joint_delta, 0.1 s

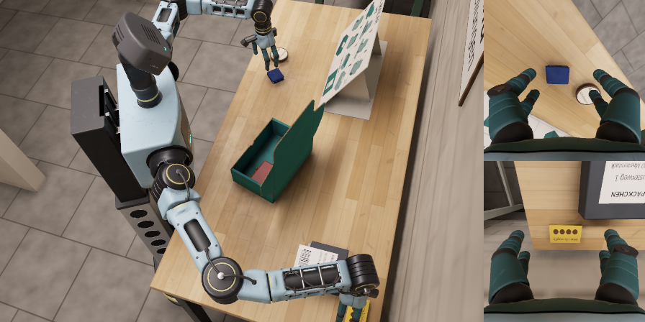R joints 62 77 -62 75 84 -90 -65, 454 -548 924, 0 0 -100, 49 87 0, 112, tips 19 -66 131, 19 66 131, -19 66 131, -19 -66 131. L joints 72 78 -78 102 85 -86 -52, 442 399 909, 0 0 -100, -24 97 0, 82, tips 19 49 131, 19 -49 131, -19 -49 131, -19 49 131. Torso joints 689. Base. Camera 230 -824 2119, 2 55 -84, 98 -20 -10

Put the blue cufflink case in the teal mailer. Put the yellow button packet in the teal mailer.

R495419491376471533470500t500501501i500499501m500499501r500501501 L468422481412471545477498t500499500i500501500m500501500r500499500 B500500500
